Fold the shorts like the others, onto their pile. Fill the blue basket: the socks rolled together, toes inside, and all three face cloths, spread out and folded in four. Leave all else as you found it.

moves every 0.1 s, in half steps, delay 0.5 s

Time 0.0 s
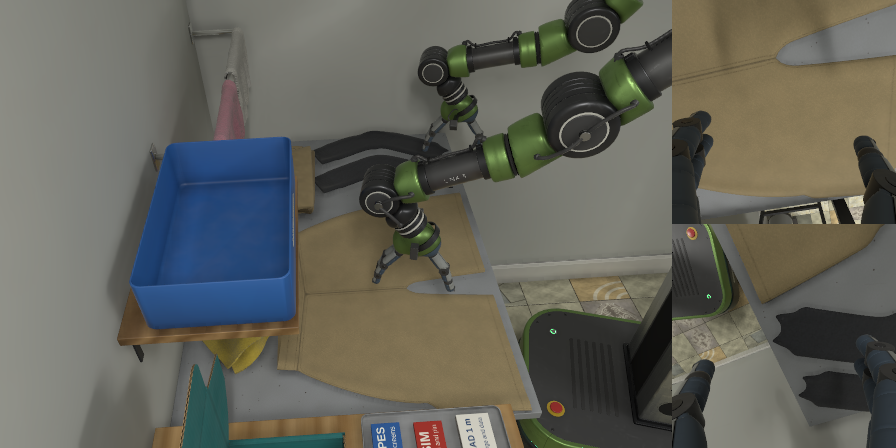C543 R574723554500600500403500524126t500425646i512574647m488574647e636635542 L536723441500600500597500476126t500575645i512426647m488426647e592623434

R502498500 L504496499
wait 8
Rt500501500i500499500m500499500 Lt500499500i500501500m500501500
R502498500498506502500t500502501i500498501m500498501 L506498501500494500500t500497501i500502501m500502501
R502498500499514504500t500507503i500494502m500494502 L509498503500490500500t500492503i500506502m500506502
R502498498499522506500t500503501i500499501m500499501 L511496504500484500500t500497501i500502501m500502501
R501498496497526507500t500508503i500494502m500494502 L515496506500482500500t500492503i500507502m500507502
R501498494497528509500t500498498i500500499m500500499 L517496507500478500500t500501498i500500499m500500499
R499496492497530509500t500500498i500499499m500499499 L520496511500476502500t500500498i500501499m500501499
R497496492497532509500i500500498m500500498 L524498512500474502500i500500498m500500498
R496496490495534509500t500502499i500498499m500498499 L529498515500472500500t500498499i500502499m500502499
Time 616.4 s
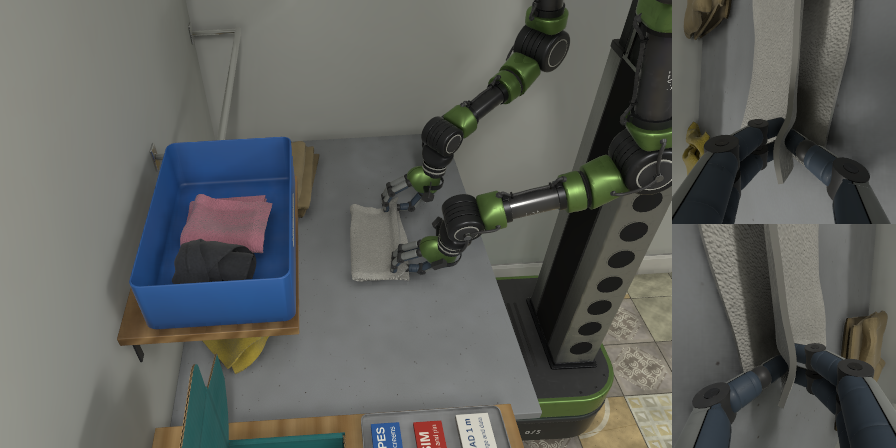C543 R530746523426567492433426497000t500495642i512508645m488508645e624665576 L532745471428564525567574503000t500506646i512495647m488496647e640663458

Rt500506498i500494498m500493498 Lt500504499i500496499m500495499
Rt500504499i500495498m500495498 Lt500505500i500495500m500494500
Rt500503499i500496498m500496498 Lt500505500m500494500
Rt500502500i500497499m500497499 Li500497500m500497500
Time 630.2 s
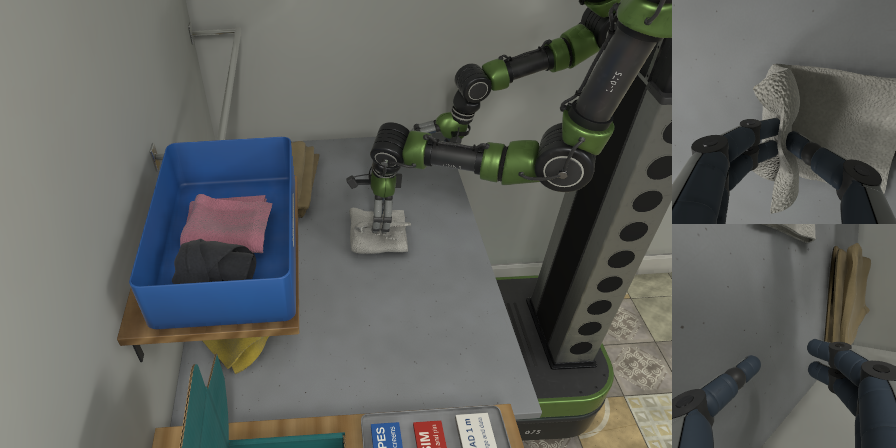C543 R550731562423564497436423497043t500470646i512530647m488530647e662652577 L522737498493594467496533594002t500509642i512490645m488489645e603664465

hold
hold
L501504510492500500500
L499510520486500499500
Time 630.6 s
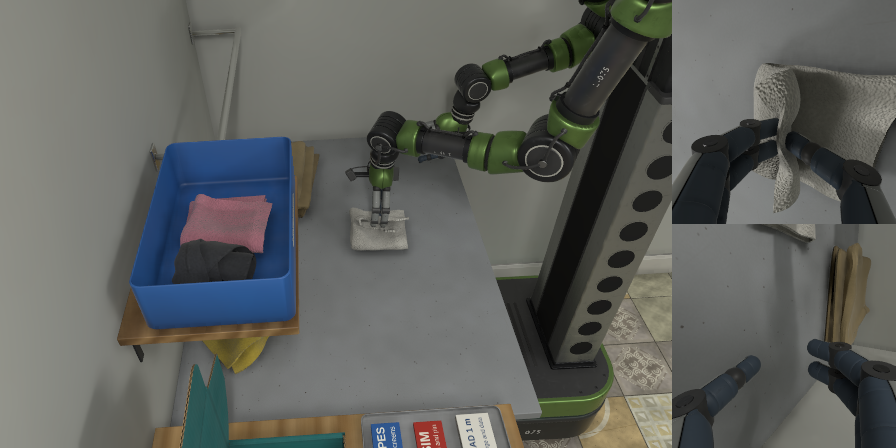C543 R550731562423564497436423497043t500470646i512530647m488530647e662652577 L521739504493590457496543590002t500509642i512490645m488489645e599663470

L498516536478500499500
L499522544474500500500
L499520544474500500500
L500516536476502499500i500515493
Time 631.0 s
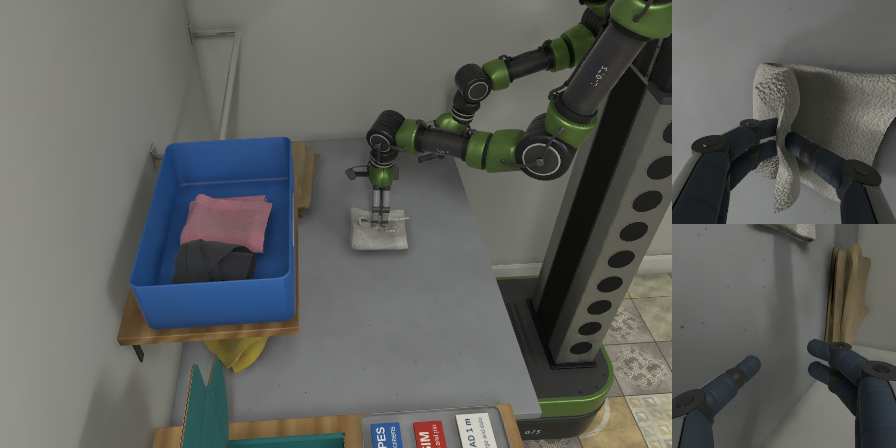C543 R550731562423564497436423497043t500470646i512530647m488530647e662652577 L522739504493589456496544590002t500509642i512490645m488489645e598663470

L501510522
L503504512
L502500504498500500500
L502498500
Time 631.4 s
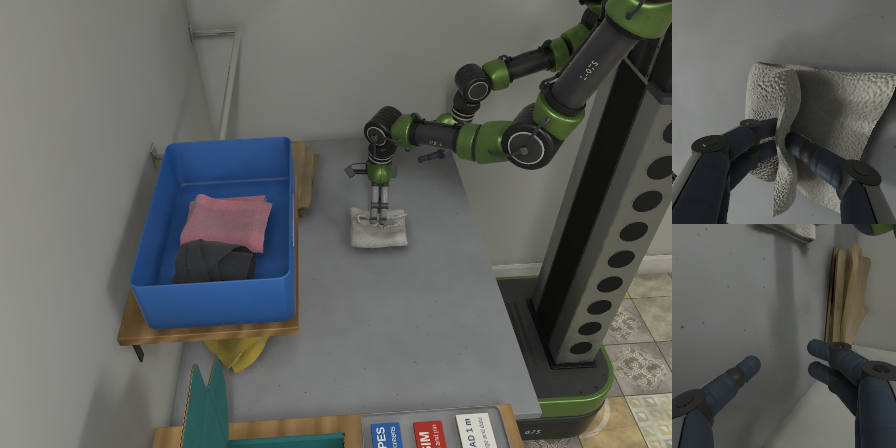C543 R550731562423564497436423497043t500470646i512530647m488530647e662652577 L521743510494583444496556583002t500508642i512490645m488489645e591660478

hold
hold
hold
L500500506498500500500
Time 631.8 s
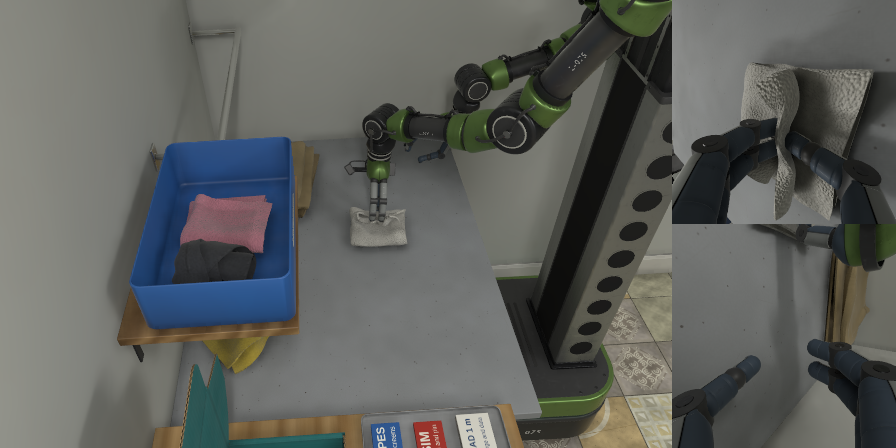C543 R550731562423564497436423497043t500470646i512530647m488530647e662652577 L521744513494579439497561579002t500508642i512490645m488489645e588657483

L501500512496500500500
L501500520494500500500
L501500520t500485493i500515494
L501500516496500500500t500486494i500513494m500513494
Lt500487494
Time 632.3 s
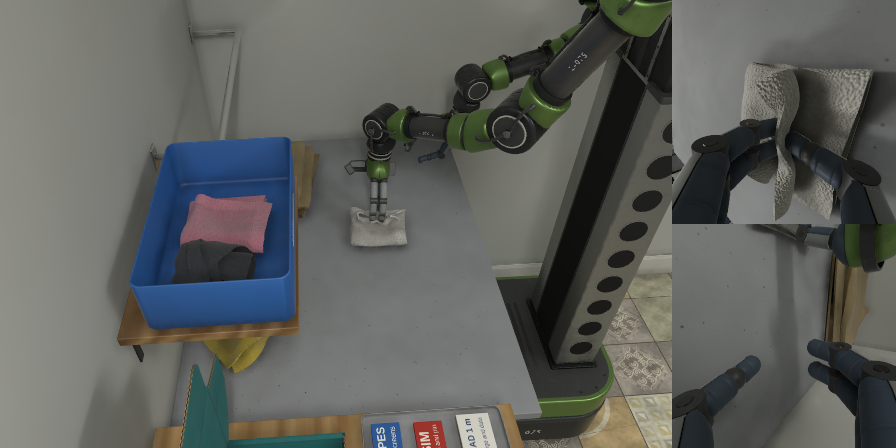C543 R550731562423564497436423497043t500470646i512530647m488530647e662652577 L521744513494578438497562579002t500508642i512490645m488489645e587657483

Lt500492496i500509496m500509496
L502498500t500502501i500500499m500500499
Lt500509503i500494501m500495501
L502496500t500510503i500493501m500494501
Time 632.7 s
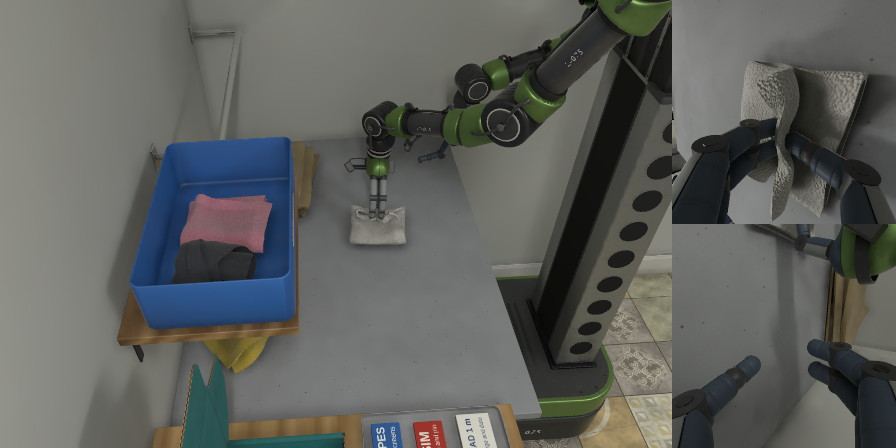C543 R550731562423564497436423497043t500470646i512530647m488530647e662652577 L521744516494577436497564577002t500508642i512490645m488489645e585655487

Lt500509503i500494501m500494501
Lt500506501i500494501m500494501
hold
L502498498m500498500
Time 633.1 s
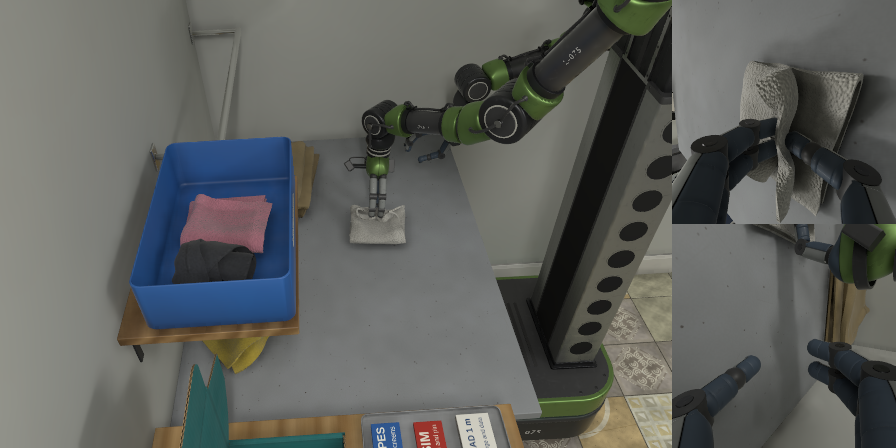C543 R550731562423564497436423497043t500470646i512530647m488530647e662652577 L521744516494576436497564577007t500511643i512488645m488488645e585654487

Li500499500
L502498500t500502500i500499500m500499500
L502498504502500500500
L501498510t500502500
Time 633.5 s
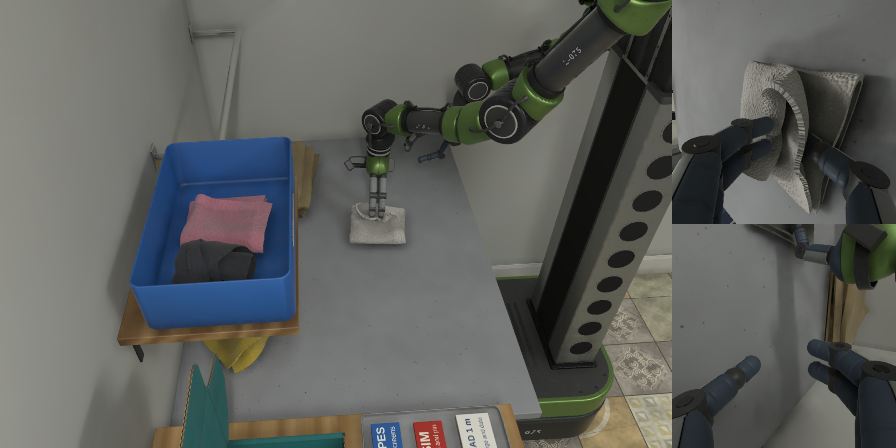C543 R550731562423564497436423497043t500470646i512530647m488530647e662652577 L521744517494576436497564577023t500520645i512481647m488480647e585654487

L501498518504500500500t500502500
L500496526506500500500t500502500i500499500m500499500
L500496534
L498496538508500502500t500502500i500499500m500498500
L500498540508500502500m500499500
L498496540510500501500t500504501i500497500m500497500
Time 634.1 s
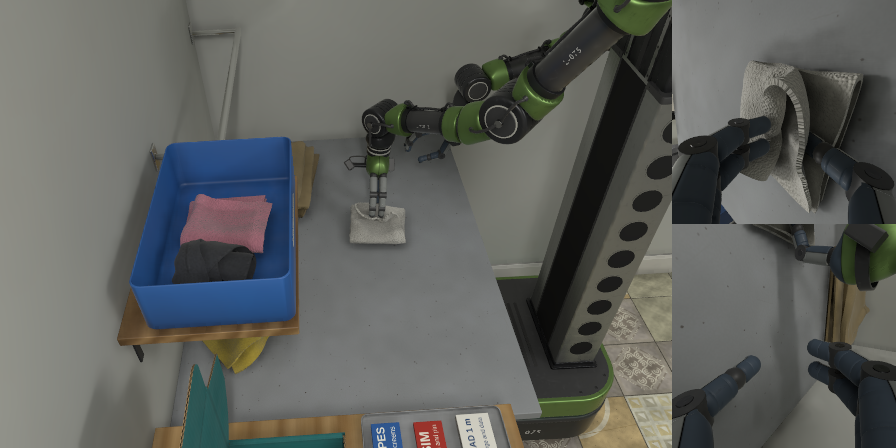C543 R550731562423564497436423497043t500470646i512530647m488530647e662652577 L521744517494577436497564577025t500522645i512479647m488480647e584654488

L501488542512500501500
L500480540518500501500t500504500i500496500m500496500
L500470538522500501500t500504500
L500462526526500500500i500496500m500496500
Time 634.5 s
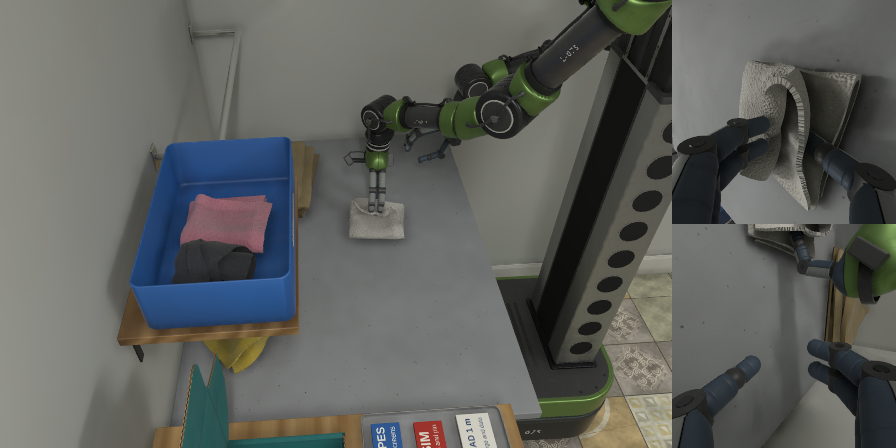C543 R550731562423564497436423497043t500470646i512530647m488530647e662652577 L521743523494579439497561579028t500523645i512479647m488478647e583652491

L500454502532500502500
L503450478536500502500t500501500i500497500m500497500
L505452458536500502500
L505456450532500502500t500502500i500498500m500498500
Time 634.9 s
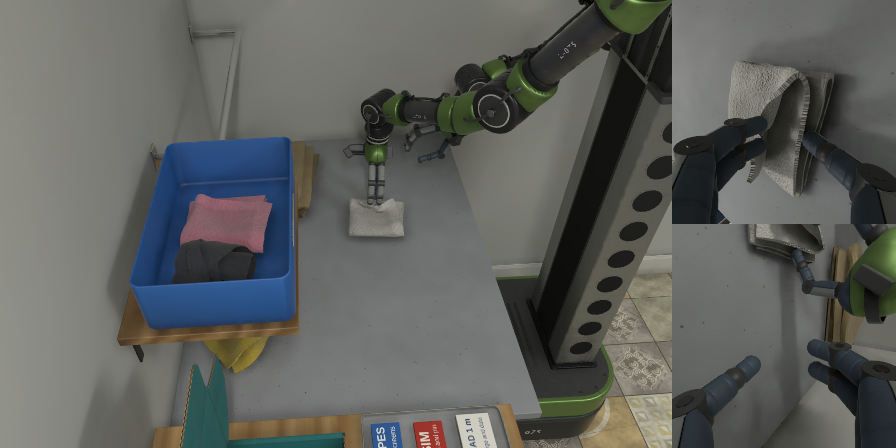C543 R550731562423564497436423497043t500470646i512530647m488530647e662652577 L520741530493583445496555583035t500527646i512475647m488475647e583652491

L505462448528500502500
L505464446526500502500t500503500i500497500m500497500
L506460432530500502500
L505454420536500504500t500503500i500497500m500497500
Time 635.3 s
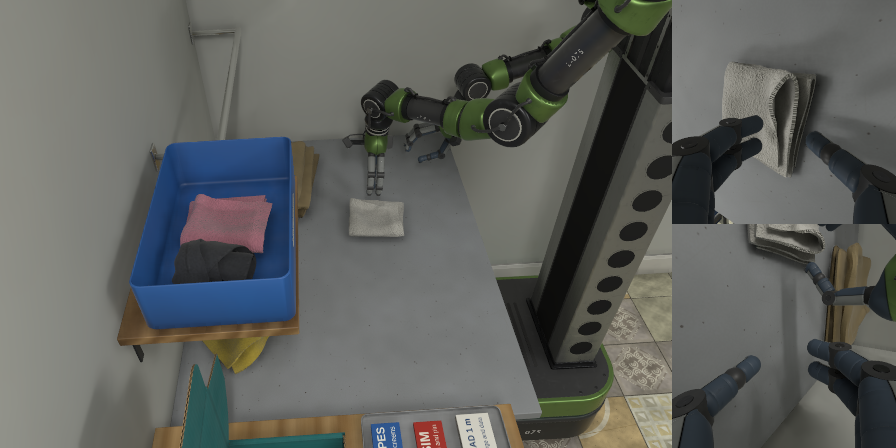C543 R550731562423564497436423497043t500470646i512530647m488530647e662652577 L520735531493591460496540592041t500529646i512472647m488472647e590659481

L505456422538500504500t500503500i500497500m500497500
L506464436536500504500
L504478460524500503500
hold
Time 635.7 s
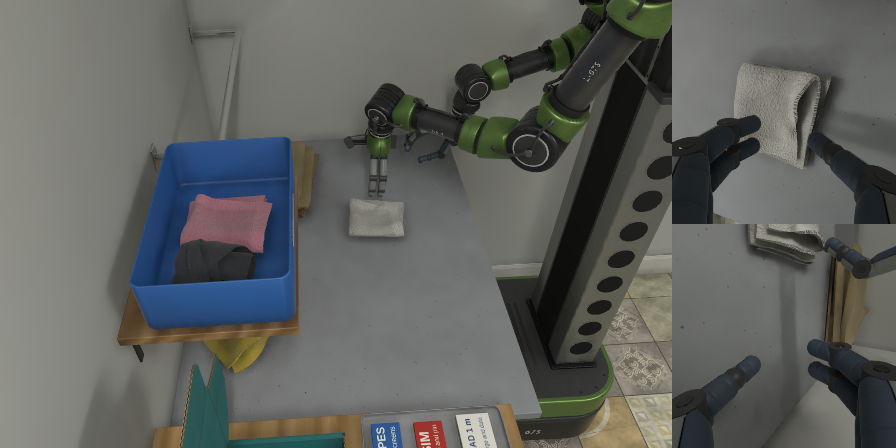C543 R550731562423564497436423497043t500470646i512530647m488530647e662652577 L521729523492597476496524597045t500532646i512470647m488470647e599663471

hold
hold
hold
hold
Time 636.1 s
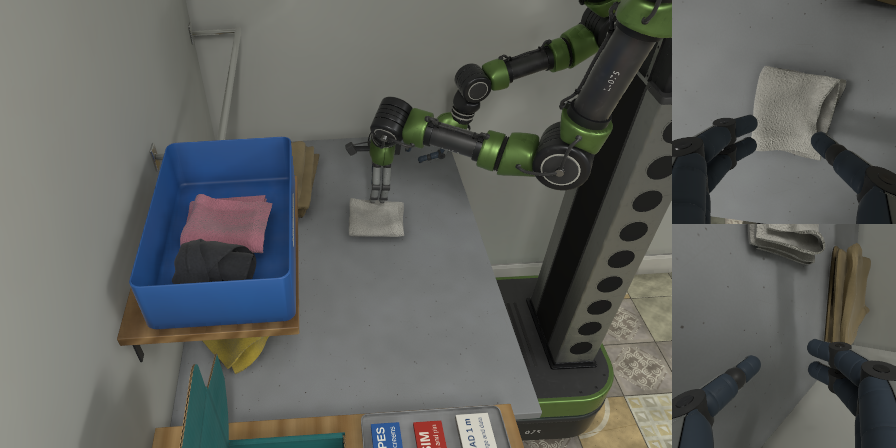C543 R551731562423564497436423497043t500470646i512530647m488530647e662652577 L521722512490599497496503600051t500535646i512467647m488467647e608665462

hold
hold
L502500498
hold
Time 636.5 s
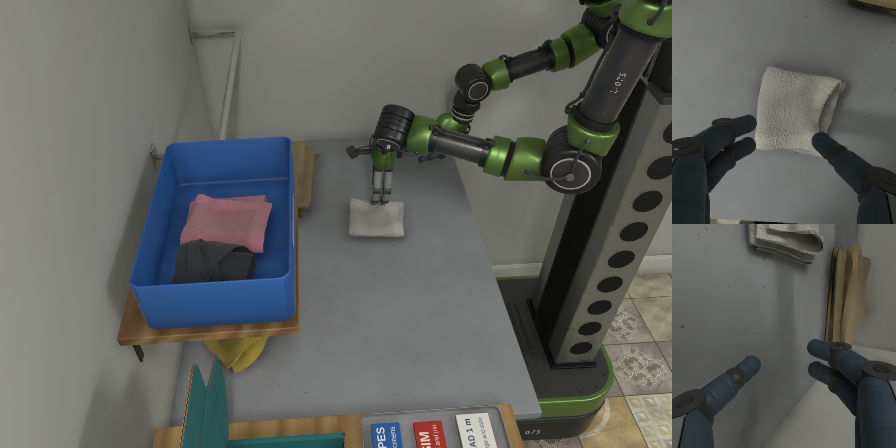C543 R550731562423564497436423497043t500470646i512530647m488530647e662652577 L521722511490599500496500600051t500535646i512467647m488467647e608665462

hold
L503512490506502500500
L503524480512506497500t500499500i500501500m500501500
L504544466518510497500
L503558458522512497500
L503568458524512497500t500499500m500501500
L504568464522510497500
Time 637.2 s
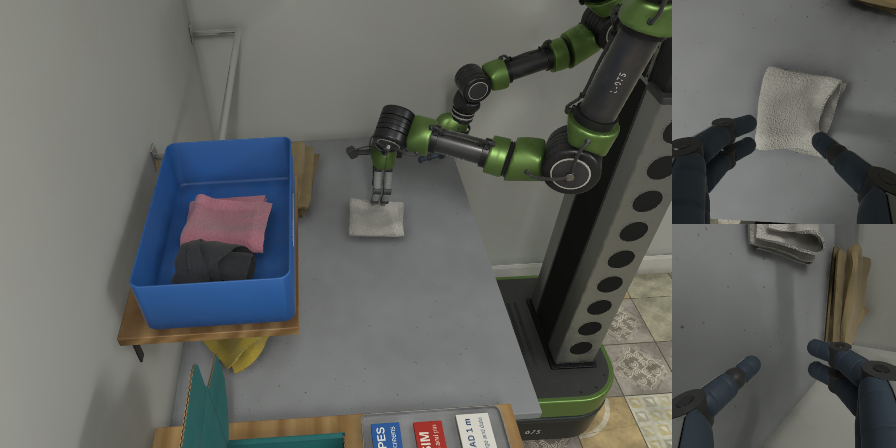C543 R550731562423564497436423497043t500470646i512530647m488530647e662652577 L521722511490599500496500600051t500535646i512467647m488467647e608665462

L503560476514506497500
L503554488
L502546498
L502542502
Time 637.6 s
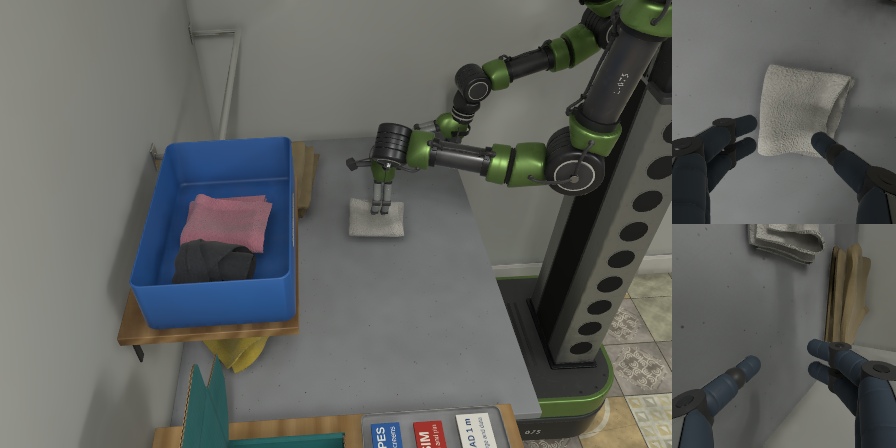C543 R550731562423564497436423497043t500470646i512530647m488530647e662652577 L522729506492599510501490600050t500534646i512467647m488467647e609665460

L502536502
L502534502
L500528502
L500524502
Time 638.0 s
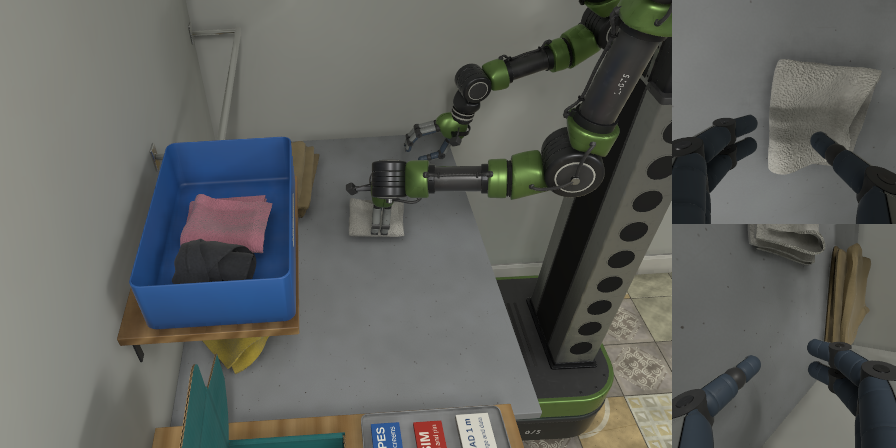C543 R550731562423564497436423497043t500470646i512530647m488530647e662652577 L522739502494598518504482598049t500534646i512467647m488468647e606665460

L500514504
Lt500499500
L502504504502500500500t500496499i500504499m500503500
L502504506504500500500t500491498i500507498m500507499
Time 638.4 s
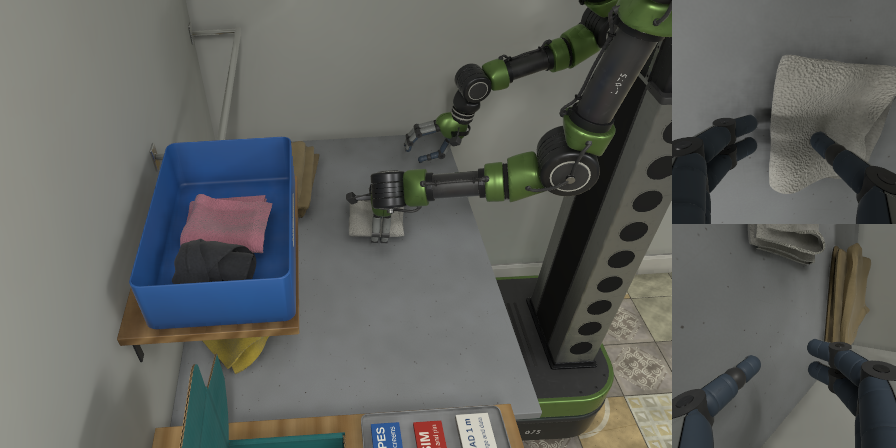C543 R550731562423564497436423497043t500470646i512530647m488530647e662652577 L522745502494598518504483598049t500534646i512467647m488468647e604665461

L502504508506500500500t500484496i500513497m500513498
L502504506506500500500t500483495i500513497m500514497
L502502504506500500500t500482494i500515497m500515496
L502502504506500500500t500486496i500511498m500512497
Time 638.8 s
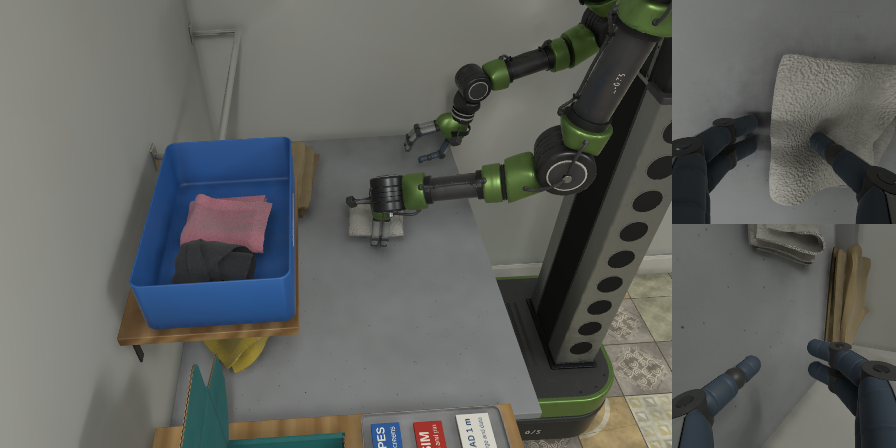C543 R551731562423564497436423497043t500470646i512530647m488530647e662652577 L522747503494598517504483598048t500532646i512467647m488467646e604665461

L502500506t500491499m500509499
L502500506t500495500i500505500
L502500506t500497501i500504500m500505500
L502500508
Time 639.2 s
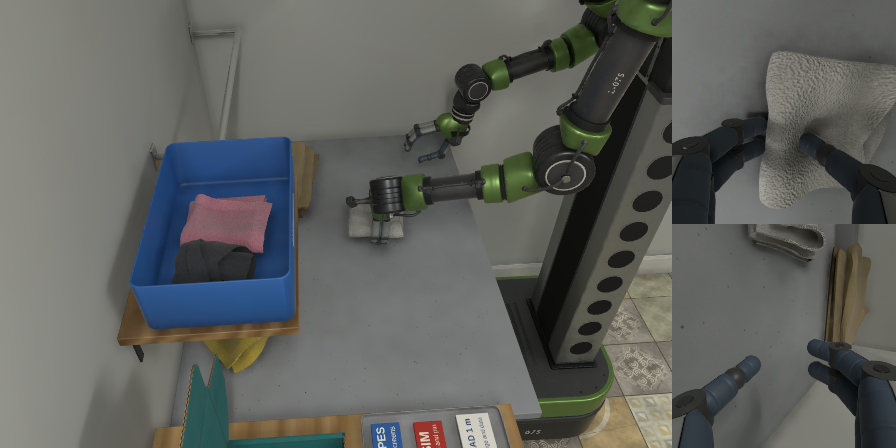C543 R550731562423564497436423497043t500470646i512530647m488530647e662652577 L522747504494598520504480598022t500519642i512480644m488479644e603664461

L502500508
L502500508t500496499i500505499m500507498
L502500508t500493498i500507498m500509498
L502500508t500490497i500510497m500511497
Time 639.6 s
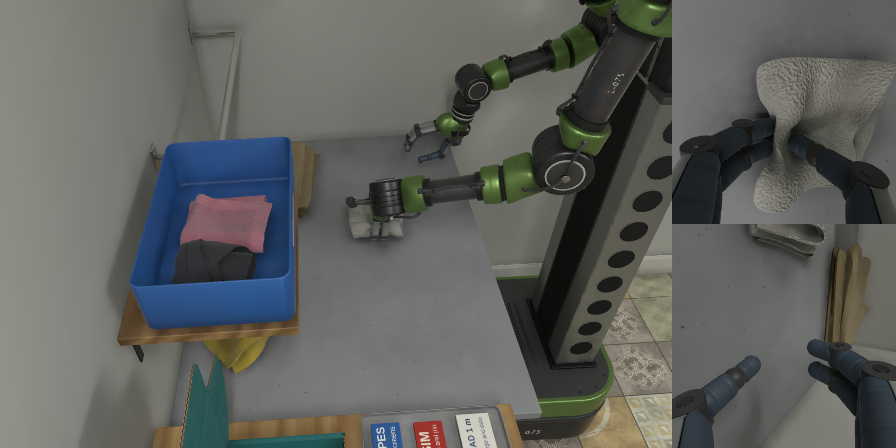C543 R551731562423564497436423497043t500470646i512530647m488530647e662652577 L522747505494597522504478597011t500512641i512485644m488484645e603664461

Lt500485493i500514495m500515494
L502500506t500485493i500514495m500515494
Lt500486494
L502500502t500484493i500514495m500516494
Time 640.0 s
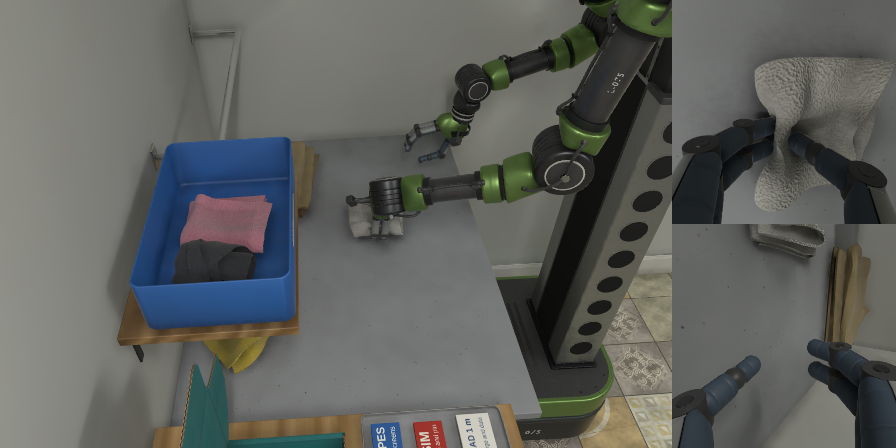C543 R551731562423564497436423497043t500470646i512530647m488530647e662652577 L522747506494597523504478597011t500512642i512485645m488484645e603664461

Lt500484492
Li500515494
Lt500483492m500516494
hold
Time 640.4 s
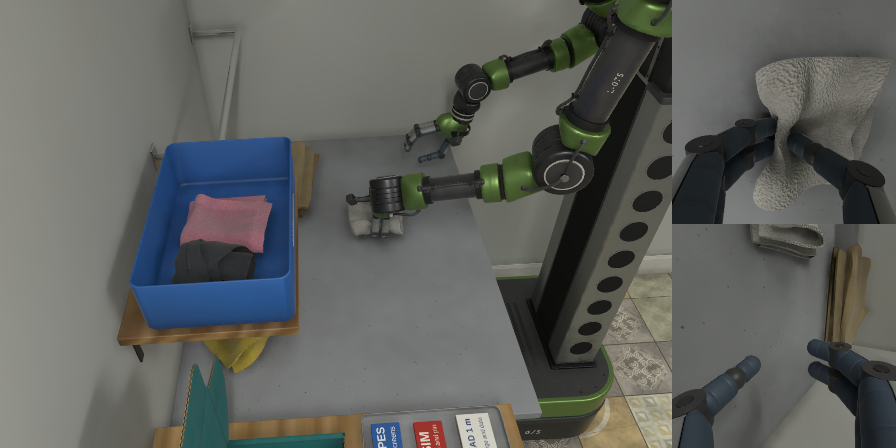C543 R551731562423564497436423497043t500470646i512530647m488530647e662652577 L522747507494597522504478597008t500511642i512487645m488485645e603664461

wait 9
L502494504494500502500
L502486506486498505500
L503472510478498507500
L503460512475498510500m500517493
L503448514473496512500i500515494
L503442516473496512500
L503434520481496511500
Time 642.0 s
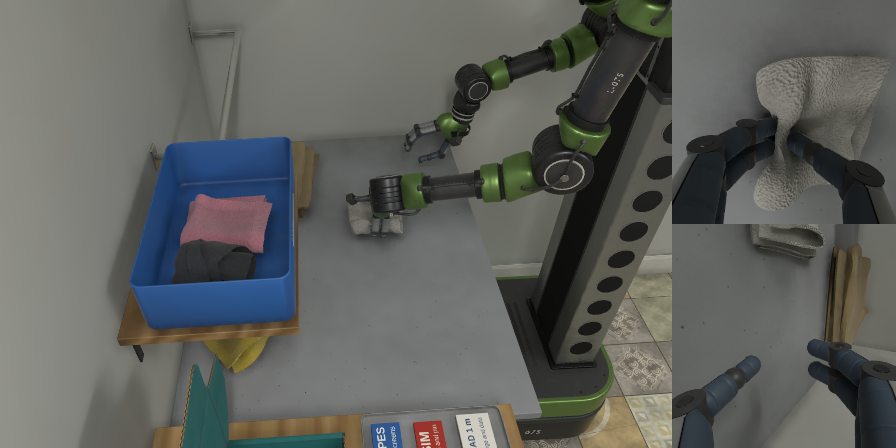C543 R550731562423564497436423497043t500470646i512530647m488530647e662652577 L522747507494598521504479598007t500511642i512487645m488486646e604665461

L503428522489496513500i500516493
L503430522497496512500
L505440518499498512500
L503458512500498508500
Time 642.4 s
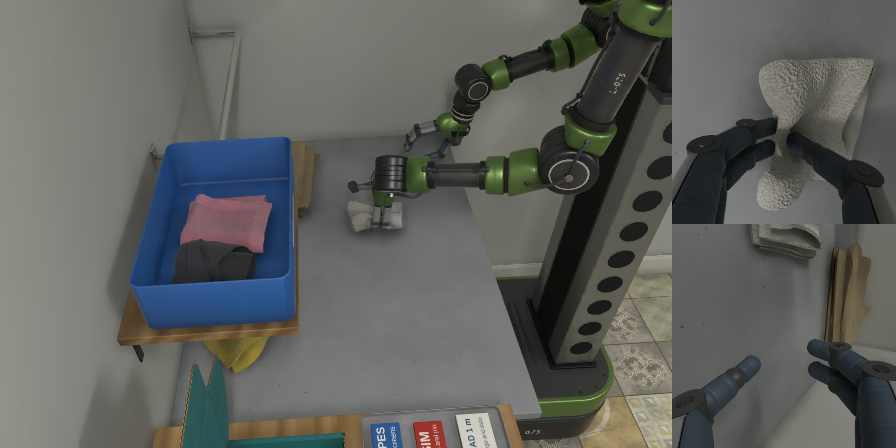C543 R550731562423564497436423497043t500470646i512530647m488530647e662652577 L522741509489599507503493600007t500511642i512487645m488486646e608665462

L502478506
hold
hold
hold
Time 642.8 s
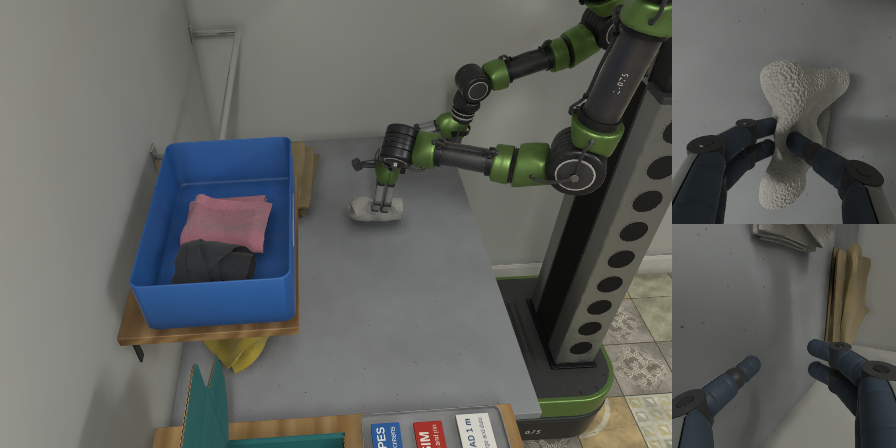C543 R550731562423564497436423497043t500470646i512530647m488530647e662652577 L522730512482598500501500600007t500510642i512487646m488486646e612665461

hold
hold
hold
hold
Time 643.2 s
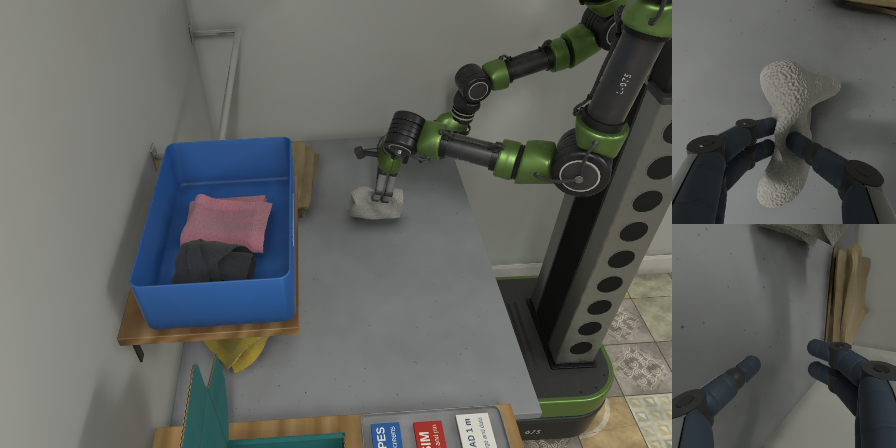C543 R550731562423564497436423497043t500470646i512530647m488530647e662652577 L522726513479598500501500600007t500510642i512487646m488486646e613666461

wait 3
L498476496500498506500
L496454492501498512500
L493434486499496516500
L491424485499496516500
L489422485499496516500
L489420485499496514500
L487420485499496514500
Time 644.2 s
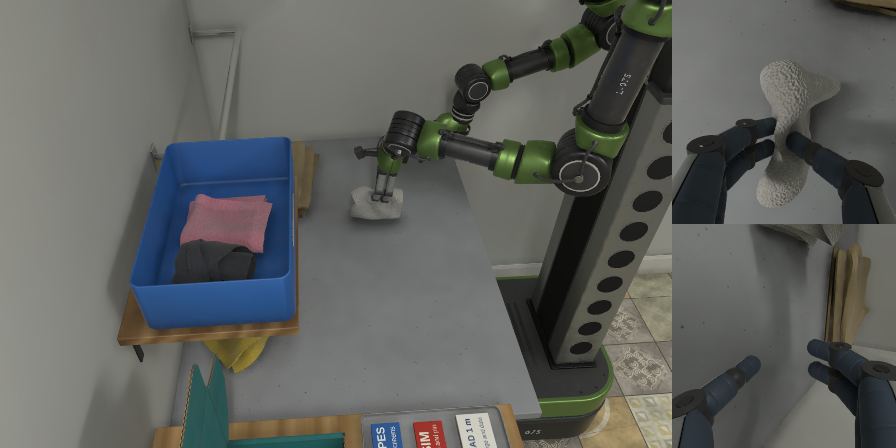C543 R550731562423564497436423497043t500470646i512530647m488530647e662652577 L522724513478598500500500600007t500510642i512487646m488486646e614666460

L487420483499496514500
L485420483499496514500
L485420483499496514500
L485424485501498510500
